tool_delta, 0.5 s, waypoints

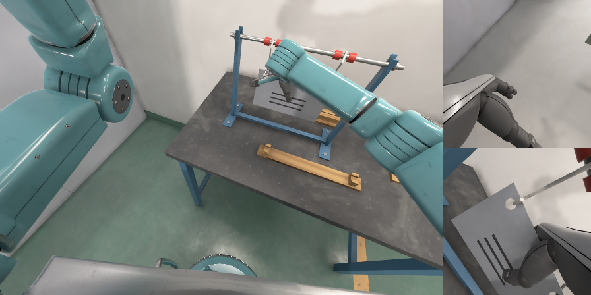R 234 380 499, 38 93 2, 29 -14 95, 35, tips 16 22 124, 24 72 126, 6 72 125. L -51 -133 368, 83 -2 56, 55 22 -81, 96, tips 15 12 123, 21 -106 124, 4 -106 125. Base. Camera 1305, 0 81 58, 100 0 0

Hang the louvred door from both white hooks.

R480500448440517528501t500500501i500500500m499500500 L500500500
